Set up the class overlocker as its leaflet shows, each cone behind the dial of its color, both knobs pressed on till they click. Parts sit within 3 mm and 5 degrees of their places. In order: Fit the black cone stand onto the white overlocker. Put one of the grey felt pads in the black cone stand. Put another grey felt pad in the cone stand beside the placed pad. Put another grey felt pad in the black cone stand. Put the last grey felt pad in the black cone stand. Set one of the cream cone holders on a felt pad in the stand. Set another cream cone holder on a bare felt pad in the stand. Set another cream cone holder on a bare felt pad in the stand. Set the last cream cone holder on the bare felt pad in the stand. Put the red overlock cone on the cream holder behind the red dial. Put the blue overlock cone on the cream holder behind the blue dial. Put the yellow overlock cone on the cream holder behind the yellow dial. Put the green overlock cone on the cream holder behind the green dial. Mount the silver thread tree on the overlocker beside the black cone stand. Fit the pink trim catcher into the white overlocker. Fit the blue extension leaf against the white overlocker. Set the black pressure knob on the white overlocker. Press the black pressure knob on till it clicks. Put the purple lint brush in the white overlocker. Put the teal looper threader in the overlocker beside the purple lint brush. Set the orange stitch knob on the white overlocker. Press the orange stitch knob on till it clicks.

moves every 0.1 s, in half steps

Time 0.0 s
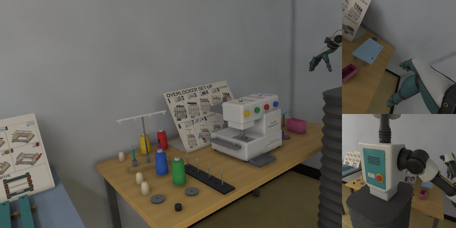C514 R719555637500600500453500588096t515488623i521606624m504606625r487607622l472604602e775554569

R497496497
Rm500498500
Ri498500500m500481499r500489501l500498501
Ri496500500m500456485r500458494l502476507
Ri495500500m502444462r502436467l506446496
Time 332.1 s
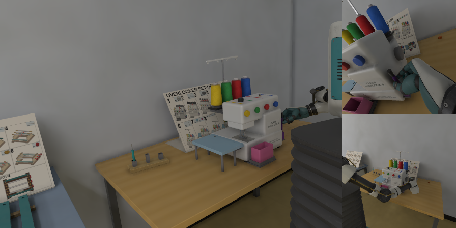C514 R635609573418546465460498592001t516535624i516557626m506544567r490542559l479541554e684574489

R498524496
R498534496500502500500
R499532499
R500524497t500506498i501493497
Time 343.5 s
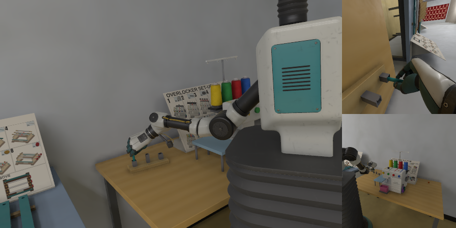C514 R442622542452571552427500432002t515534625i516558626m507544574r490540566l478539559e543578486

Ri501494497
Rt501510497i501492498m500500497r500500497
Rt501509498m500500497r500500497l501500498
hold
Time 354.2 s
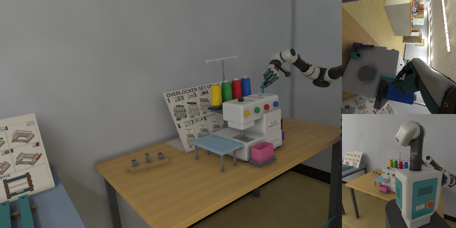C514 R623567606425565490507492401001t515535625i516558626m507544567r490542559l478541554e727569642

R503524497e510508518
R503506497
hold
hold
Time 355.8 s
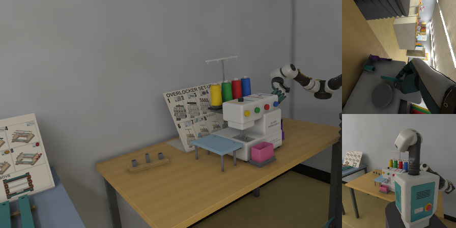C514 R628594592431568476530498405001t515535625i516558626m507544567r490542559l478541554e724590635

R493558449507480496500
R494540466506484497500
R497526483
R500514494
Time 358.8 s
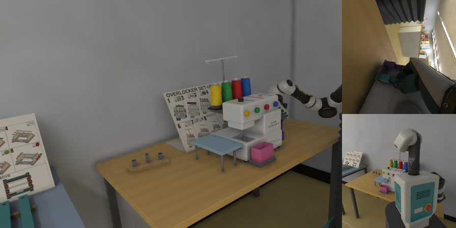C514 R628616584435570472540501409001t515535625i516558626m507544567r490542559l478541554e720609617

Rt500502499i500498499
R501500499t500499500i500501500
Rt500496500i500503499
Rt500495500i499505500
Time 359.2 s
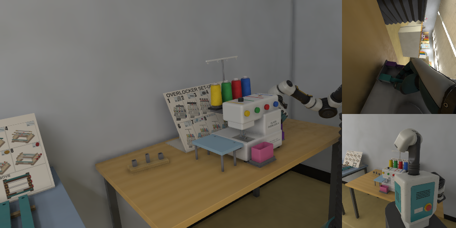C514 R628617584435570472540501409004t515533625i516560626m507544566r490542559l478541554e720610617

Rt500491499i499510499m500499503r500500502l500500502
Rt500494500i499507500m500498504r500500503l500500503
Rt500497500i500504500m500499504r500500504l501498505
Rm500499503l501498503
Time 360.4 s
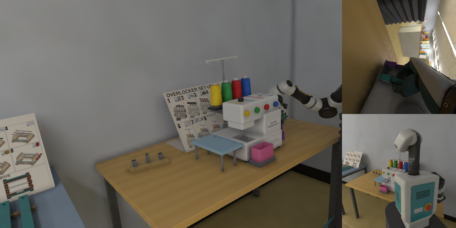C514 R628617584435570472540501409013t515527625i515567626m507543574r490540566l479539559e720610617

R510482501
R518464504
R530444512
R539428515
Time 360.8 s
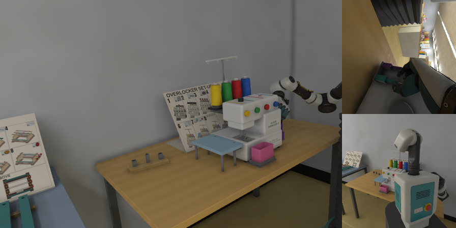C514 R632610586435570472540501408014t515527625i515567626m507544574r490540566l479539559e723604624

R534436513
R524454506
R513476501
hold
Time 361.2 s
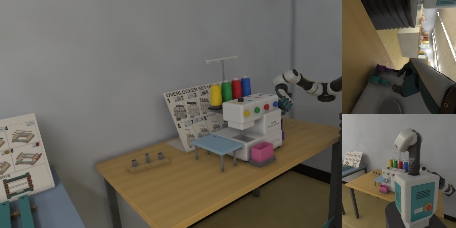C514 R636602588435571472540501408014t515527625i515567626m507544574r490540566l479539559e728590635

hold
hold
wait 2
Rt500497500i500505500m499500503
Rt499486502i501516502m499503519
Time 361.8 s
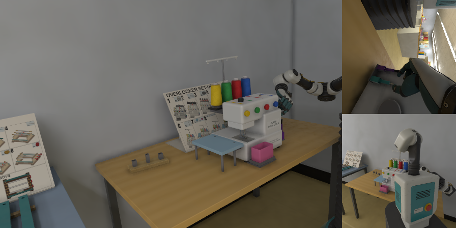C514 R636602588435570472540501408016t515525625i515569626m506543576r490540566l479539559e729590635

Rt500472501i504529501m498523542
Rt500469499i507532499m498547547
Rt501474496i506523496m500559531
Ri505512497m502538510
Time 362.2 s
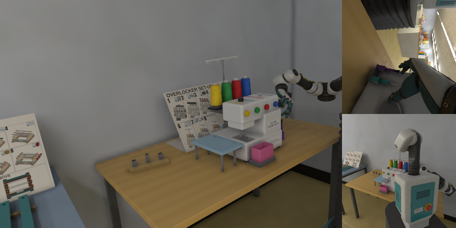C514 R636602588435570472540501408090t515493624i521603625m505593626r490540566l479539559e729590635

Rm502522500
Ri502502500
hold
hold
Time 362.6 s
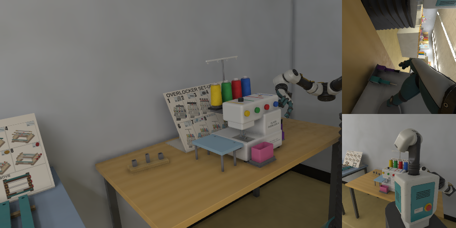C514 R636602588435570472540501409096t515488623i524606624m506606625r490540566l479539559e729590635

hold
R499492507500506497500t500504501i500497501m500497500
R496486521497514494500t500518502i500488501m500488500
R490482551494524492500i500488500m500488500
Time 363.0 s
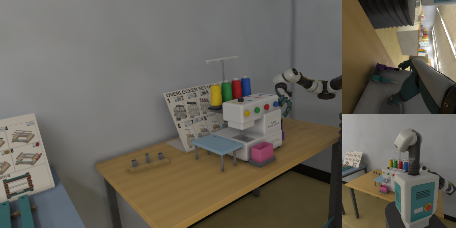C514 R635601591435572475535498406086t516498625i524597626m506599625r490540566l479539559e730587637

R482484577490532490500i500490499m500488500
R475486595488538489500t499510499i500491499m500488500
R476490601488540489500t499511499i500487500m500488500
R477494600488540489500t500513499i500486500m500488500
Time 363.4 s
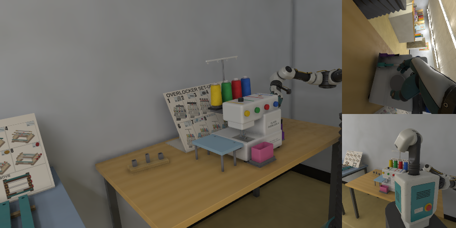C514 R631599610436575485510489401056t515512624i524583625m506584625r490540566l479539559e735573643

R481498595488538489500t500505500i500488500m500488500
R481502592488538489500t500503500i500495500m500495500
R485502591490540488500t500502500i500497500m500495500
R487504587490540488500t500498500i500501500m501500500
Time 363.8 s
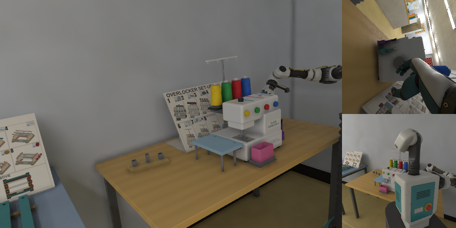C514 R628600629440580496483481403043t515518624i524575625m506576625r490540566l479539559e737566645

R488506582488540489500t500503500i500498500m500497500r500500499l500500499
R489508578488538489500t500502500i500499500m500499500r500500501l501500500
R491510577488538489500t500504500m500498500r500500499
R492510575488540489500t500499500i500501500m501500500r500500501l500500501
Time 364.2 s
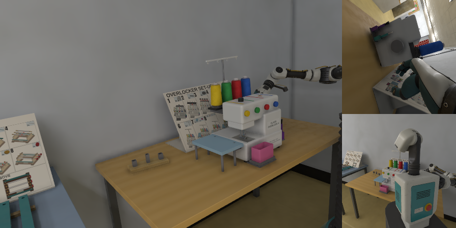C514 R626603645446584504457476413039t515520624i524574625m506574625r490540566l479539559e737566645

R493512574490540490500t500500501i500500501m500501500
R496512571491540489500m500501500
R496512568490538488500t500501500
R496512565488538489500i500500499
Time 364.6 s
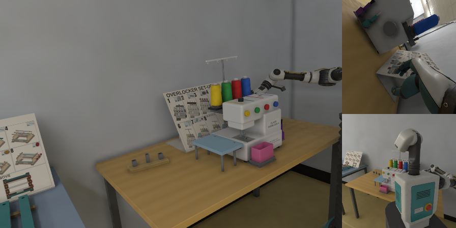C514 R625606660455589510434474430040t515519625i524574626m506575625r490540566l478539560e735570644

R497514564488540489500i500500499
R500514561488540489500
R501514559488540489500
R500516558488538489500
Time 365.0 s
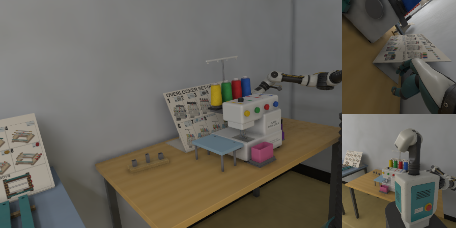C514 R625610673465593513416475453040t515520624i524574625m506575625r490540566l478539560e732575643

R500516558490540490500
R501516554491538489500
R503516552490540488500
R503516549488538489500
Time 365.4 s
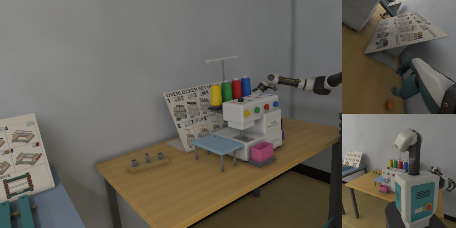C514 R625614684476596513405479479040t515520624i524574625m506575625r490540566l478539560e726580640

R504518548488538489500
R505518547488538489500
R504518545488540489500
R505518544490540488500
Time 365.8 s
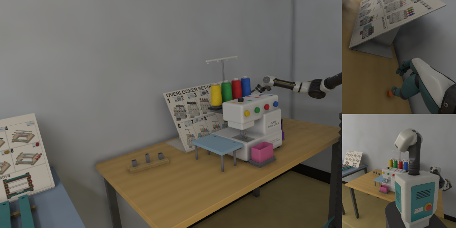C514 R626618694486599509401486506040t515520624i524574625m506575625r490540566l478539560e718584637

R505518541490540488500
R507518537488538489500
R505516532488538489500
R505514524490534490500
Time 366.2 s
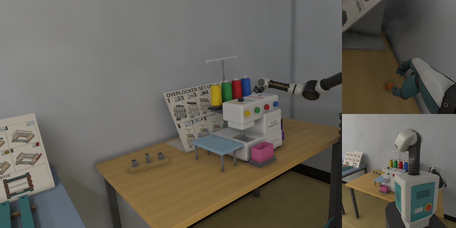C514 R627623701496600503405495532040t515520624i524574625m506575625r490540566l478539560e707584634

R505510515493530490500
R504506510496522493500
R503500503497512497500
R503496500499506499500
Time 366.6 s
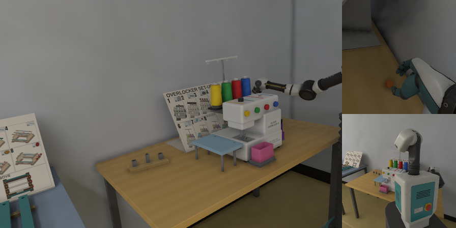C514 R628625703500600500410500544040t515520624i524574625m506575625r490540566l478539560e701584632

R503496497
hold
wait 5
R503494494
hold
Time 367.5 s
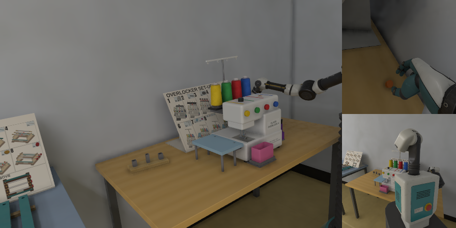C514 R628625703500600500411500545040t515520624i524574625m506575625r490540566l478539560e701584632

hold
hold
R506514497
R507534498501502501500
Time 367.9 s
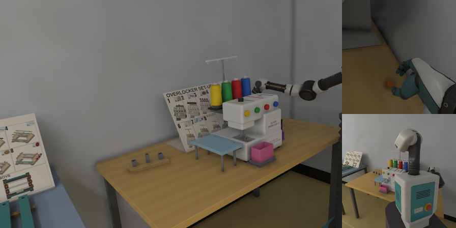C514 R628626703500600500411500545040t515520624i524574625m506575625r490540566l478539560e702584632

R507554496
R504554496t500505500i500496500m500495500
R501538496
R503520497i500496500m500495500
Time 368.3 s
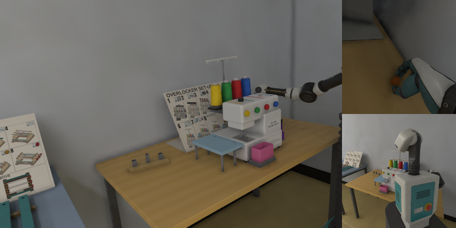C514 R628636703500600500411500545032t515524624i524571625m506571625r490540566l478539560e701587630

R503506497t500500501i500499500m500499500
Rt500506499i500498500m500497499r500500499l501500499
Rt500502500i500498500m500498500r499500500l501500500
Rt500507498i500497499m500496499r500500499l500500499
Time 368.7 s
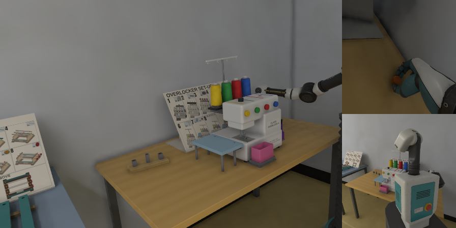C514 R628637703500600500411500545026t515527624i524569625m506568625r490540566l479539559e701587630

Rt500503500i500497500m500497500r500500501l500500501
Ri500490500m500491500l500499500
Rt500497501i500491501m500497501
Rt500503499i499500500m499500500r500500499
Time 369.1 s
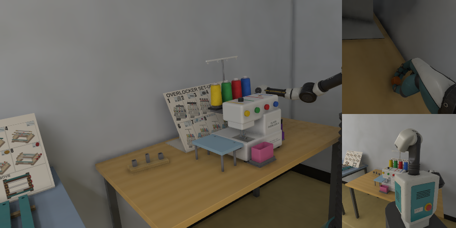C514 R628637703500600500411500545021t515526625i524562626m506563625r490540567l479538560e701587630

Rt502518494i499499498m500498497r500500497l500501498
Rt503530489i498495496m499491495l501500497
Rt502520493i499493497m500492496r500500497l501501497
Rt501517495i499489497m500489496r500500497l501501497
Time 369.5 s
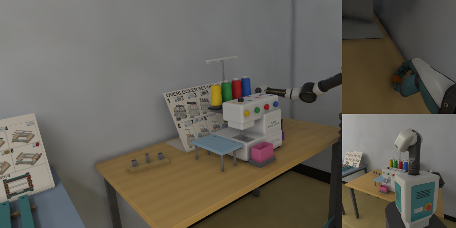C514 R628637703500600500411500545018t516533623i523567625m506565624r490540563l479539557e701587630

Ri499488497m500489496r500500497
Rt501518494r500500497l500500498
Rt502520493r500500497l500500498
Rt502522492l500500498
Rr500501497l500501498
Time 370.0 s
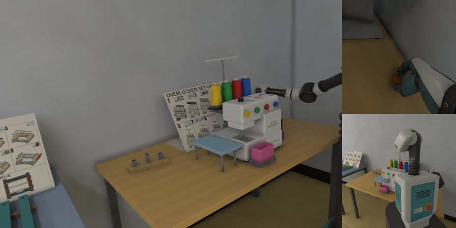C514 R628637703500600500411500545018t515531624i524565625m506563624r490540559l479540554e701587630

R503484497t502523492l500501498
R503464497500498500500
R503436491500492500500i498489497r500501498l500501499
R504410479500482500500
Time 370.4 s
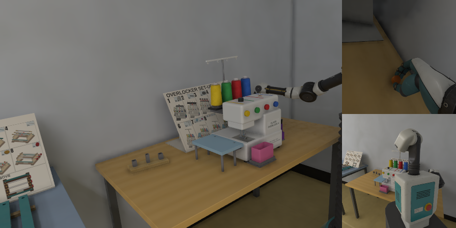C514 R628632703500600500410500544018t515532624i524565625m506564624r490541557l478541552e702586631

R506392464499476501500
R510388452499474501500t502523491i498487496m500489496r499502499
R513388443499476501500t502526489i498486495m500487495
R517392439499478501500
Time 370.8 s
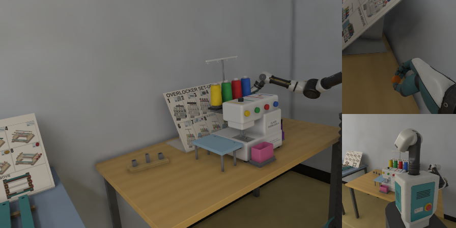C514 R629611695499600500404499529018t515532624i524565625m506564625r490543556l478542551e711582637

R517392436499478501500
R520392433497478500500t503526489
R518394432497478500500
R519394430497480500500
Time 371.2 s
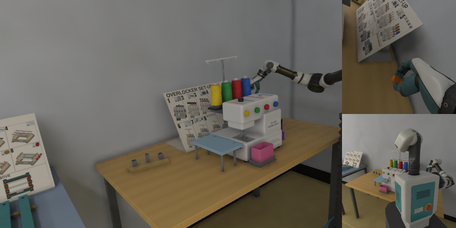C514 R633591683499600499401499514017t515532623i524565625m507564625r490543556l478542551e720574642

R521396429499480501500
R522396430499480501500
R524396429497480500500
R521396429497480500500
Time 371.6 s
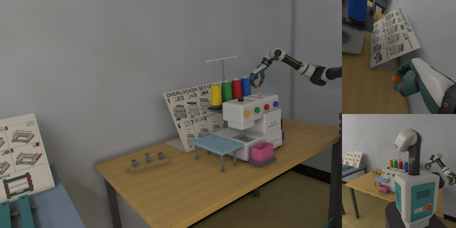C514 R636572669499600499400499501017t516532623i524565625m507564625r490543556l478542551e725565645

R521400429497480500500
R519406430499480501500
R517424442499482501500
R513446460499484501500
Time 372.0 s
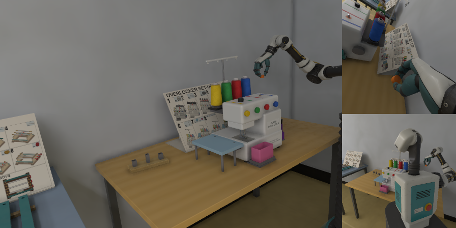C514 R640555656498600498401498488017t516532623i524565625m507564625r490543556l478542551e720562645

R507470479
R504486490499494499500
hold
hold
